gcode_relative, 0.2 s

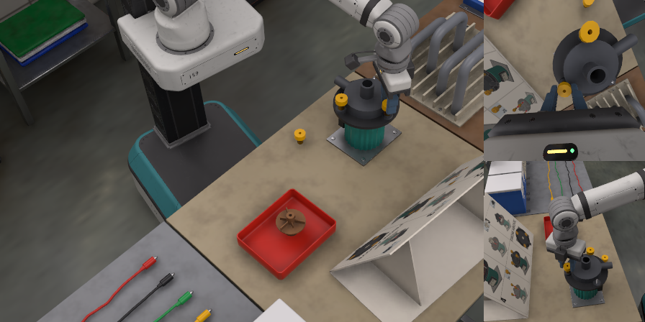R 707 187 168, 0 0 -100, -94 35 0, 27. Camera 1514 -575 1368, -56 27 -78, 53 84 -9

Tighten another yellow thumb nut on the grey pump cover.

G91 G1 X0.0 Y0.0 Z0.0 A0.0 B0.0 C-24.3 S16.2
